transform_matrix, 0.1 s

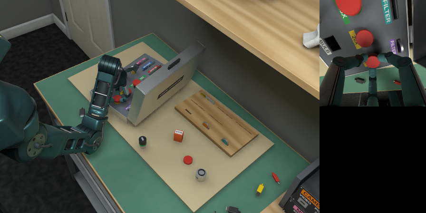R 464 256 932, 1 0 -100, -54 -84 -1, 27, tips 0 -21 152, 18 11 151, -20 11 151. Base. Camera 92 -593 1900, 38 55 -75, 83 -55 1
matrix: 0.840 -0.543 0.012 0.464 -0.543 -0.840 0.003 0.256 0.009 -0.009 -1.000 0.932; gripper: 0.027; thumb: 0.000 -0.021 0.152; index: 0.018 0.011 0.151; middle: -0.020 0.011 0.151
base: 0.000 0.000 0.000

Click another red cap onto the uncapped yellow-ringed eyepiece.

matrix: 0.840 -0.543 0.000 0.464 -0.543 -0.840 -0.002 0.256 0.001 0.001 -1.000 0.918; gripper: 0.011; thumb: 0.000 0.001 0.140; index: -0.008 -0.004 0.135; middle: 0.007 -0.006 0.134
